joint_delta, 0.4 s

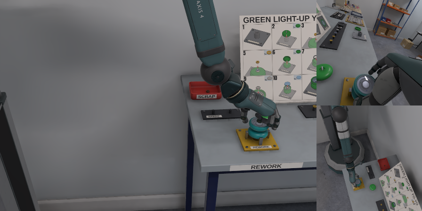R joints 10 94 69 -26 33, 674 -77 64, 22 29 -93, 81 -59 1, 44, tips 15 6 124, 15 87 125, 7 43 72. Torso joints 938. Camera 263 -808 627, 14 83 -53, 98 -17 -2

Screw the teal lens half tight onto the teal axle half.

R481487464599122501t500500500i500501500m500501501
